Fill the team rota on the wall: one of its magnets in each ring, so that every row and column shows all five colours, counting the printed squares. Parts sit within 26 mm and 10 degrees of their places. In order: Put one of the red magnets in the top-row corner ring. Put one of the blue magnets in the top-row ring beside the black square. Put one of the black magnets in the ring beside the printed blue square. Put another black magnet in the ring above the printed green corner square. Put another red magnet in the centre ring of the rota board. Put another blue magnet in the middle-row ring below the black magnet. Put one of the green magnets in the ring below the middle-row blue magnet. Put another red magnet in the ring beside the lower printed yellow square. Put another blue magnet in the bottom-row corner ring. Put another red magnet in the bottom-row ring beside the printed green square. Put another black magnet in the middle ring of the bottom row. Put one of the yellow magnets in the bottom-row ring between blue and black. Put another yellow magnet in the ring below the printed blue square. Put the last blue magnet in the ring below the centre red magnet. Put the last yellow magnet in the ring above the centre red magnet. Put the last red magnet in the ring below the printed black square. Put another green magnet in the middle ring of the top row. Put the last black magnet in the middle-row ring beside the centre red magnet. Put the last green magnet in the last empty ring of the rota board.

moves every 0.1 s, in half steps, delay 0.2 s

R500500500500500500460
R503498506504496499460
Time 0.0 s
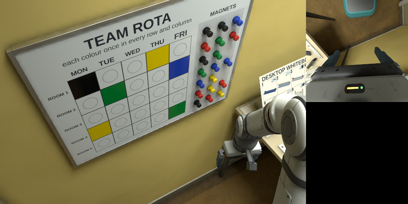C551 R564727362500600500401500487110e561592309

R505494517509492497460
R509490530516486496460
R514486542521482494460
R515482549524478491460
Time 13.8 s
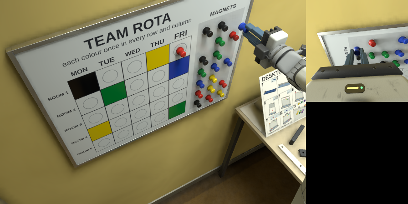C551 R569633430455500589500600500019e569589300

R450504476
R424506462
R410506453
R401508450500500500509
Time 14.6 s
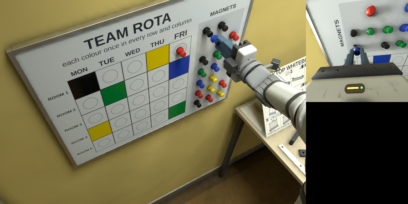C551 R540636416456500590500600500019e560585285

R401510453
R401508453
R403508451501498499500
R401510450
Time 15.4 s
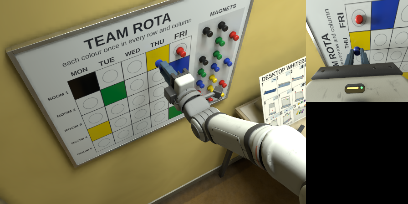C551 R496640395455500589500600500019e555584276

R407508458
R412508478
R421506500500500500500
R448504518
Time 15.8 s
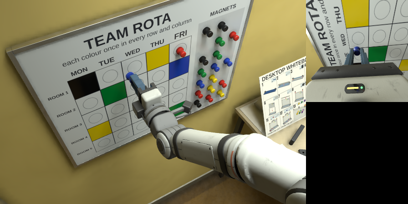C551 R473642385455500589500600500019e549584280

R477502522
R492498518
R495498513
R495500510500500500509
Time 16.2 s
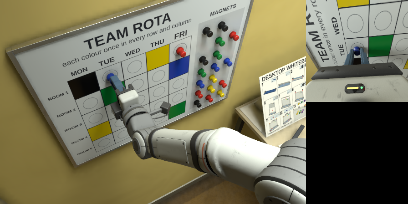C551 R466643389455500589500600500020e543586284

hold
R498500507
hold
hold
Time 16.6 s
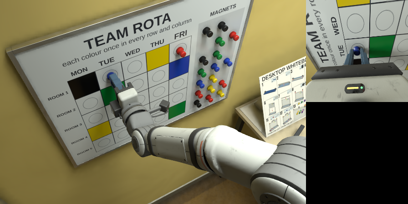C551 R465643390455500589500600500020e543586285

hold
R500500503500500500510
R500500506500500500513
R498500507
R498500507500500500521
R498500504
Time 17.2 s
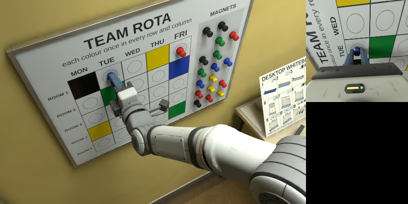C551 R465643390455500589500600500026e542586285

R499498501
hold
hold
R500500500
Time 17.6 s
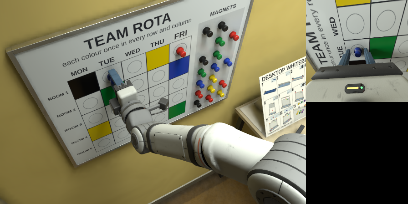C551 R464643391455500589500600500042e542586286

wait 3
R516502477
R536504456
R561498465
R577494494500500500493
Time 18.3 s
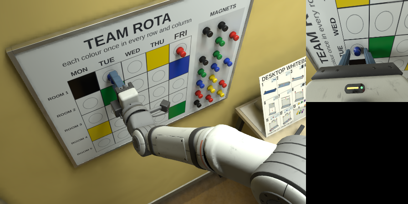C551 R470643385455500589500600500042e545585282

R585492524
R588490541
R589490546
R589490548
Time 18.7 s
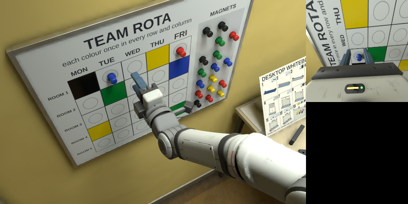C551 R488641391455500589500600500035e553584277

R589488548
R589488546
R589490546
R587490547
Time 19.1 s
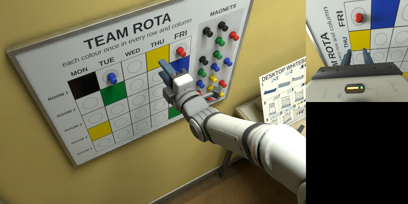C551 R508639401455500589500600500035e556584277

R587488547
R587488547499500501500
R587490547
R589490548
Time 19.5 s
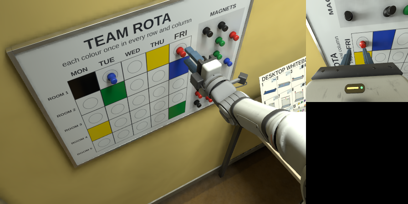C551 R528636411455500589500600500035e558584282

R589490548
R588488544
R579490541
R567492536
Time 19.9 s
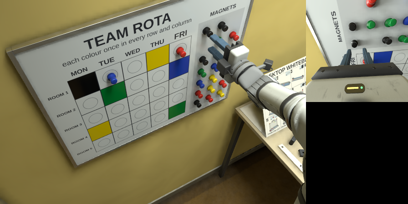C551 R547634421455500589500600500035e561586290

R543494531
R520496525
R507498513
hold
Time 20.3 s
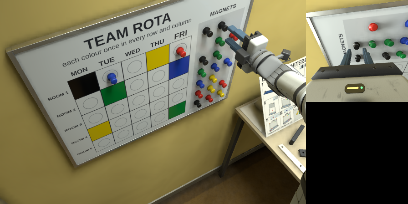C551 R555633427455500589500600500035e565587296

hold
R499500499
hold
hold
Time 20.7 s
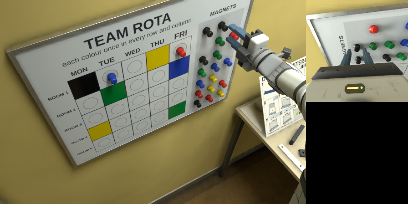C551 R555633428455500589500600500035e565587296

R490498515
R483496529
R485498528
R492498515500500500465
hold
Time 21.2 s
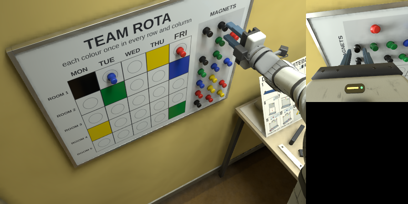C551 R552633432455500589500600500035e564588300

R499500501
hold
hold
hold
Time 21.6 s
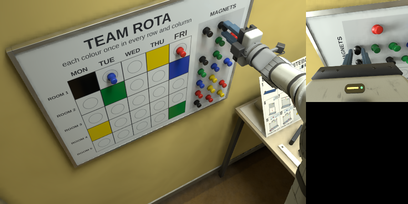C551 R552633433455500589500600500020e564589300

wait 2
R501498499
R506498489
R514498474
R517500454
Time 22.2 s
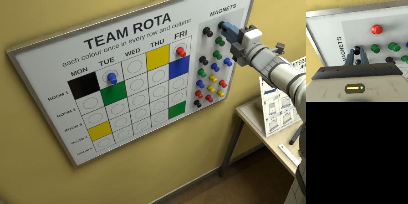C551 R552633433455500589500600500019e564588300

R513504450
R507504469
hold
hold
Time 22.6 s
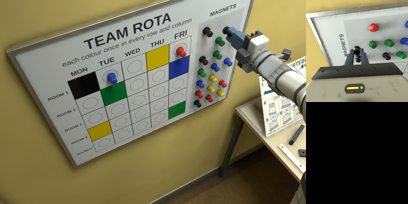C551 R555634424455500589500600500019e564586293

hold
hold
hold
R499500499
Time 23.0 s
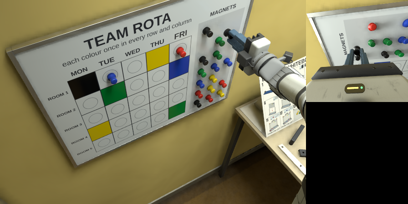C551 R555633424455500589500600500019e564586293

hold
hold
hold
R483508491500500500509
R464520482
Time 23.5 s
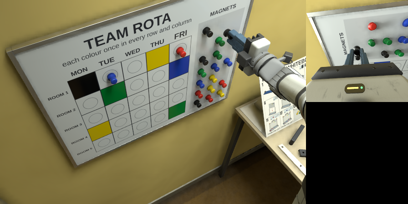C551 R555634424455500589500600500019e564586293

R444530473
R433538466
R428542463
R426542462500500500509
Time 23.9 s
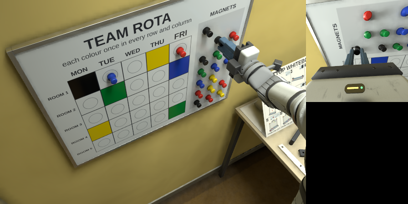C551 R542641417455500589500600500019e561586291

R426542462
R428542463
R426542465
R426542465
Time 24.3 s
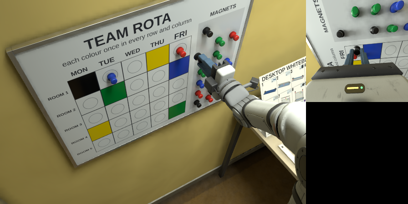C551 R528649410456500590500600500020e558586290

R428542463
R430540466
R428536485
R430530505
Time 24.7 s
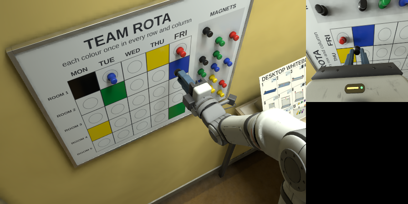C551 R512658403455500590500600500020e553586293

R453518520
R478506523
R491498517
R495500510
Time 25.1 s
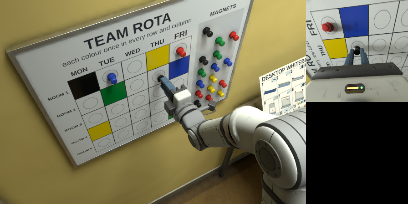C551 R501663406455500589500600499020e547589300

R497500506
hold
hold
R500498503500500500510
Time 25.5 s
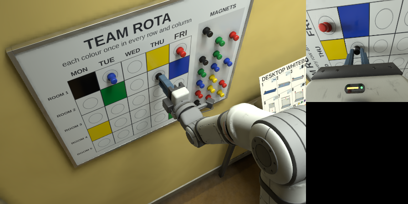C551 R501663407455500589500600499020e547589301

R498498504500500500514
R498500507
R497500506500500500511
hold
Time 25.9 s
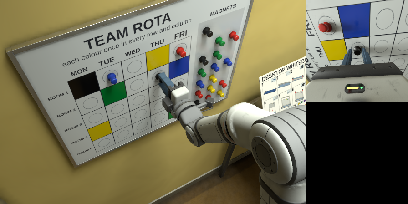C551 R500663408455500589500600499034e547589301

R499500501
hold
hold
hold
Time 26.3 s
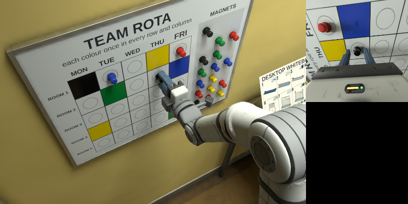C551 R500663408455500589500600500042e547590302

R515500481
R532502464
R556500472
R577500497500500500493
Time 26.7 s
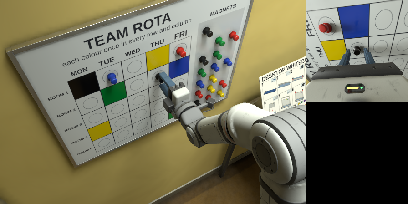C551 R503663404455500589500600500042e548589299

R587502526
R589500543
R590498550
R589500548
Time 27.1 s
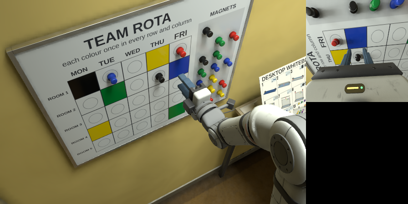C551 R524663409455500589500600500035e555589300

R580500545
R567500539
R543500531
R522500523
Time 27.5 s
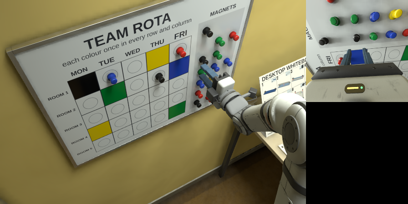C551 R539663418455500589500600500035e561591307

R507500513
hold
hold
R492498515
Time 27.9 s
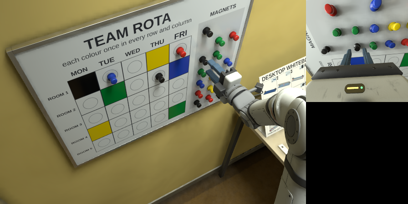C551 R542663421455500589500600500035e563592309

R486500532
R486502529
R492500515500500500465
hold
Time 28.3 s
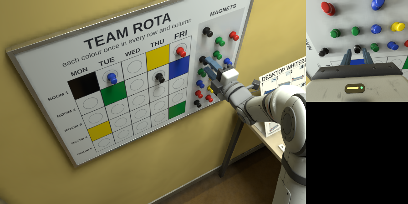C551 R539663426455500589500600500035e562593312

R499498501
hold
hold
hold
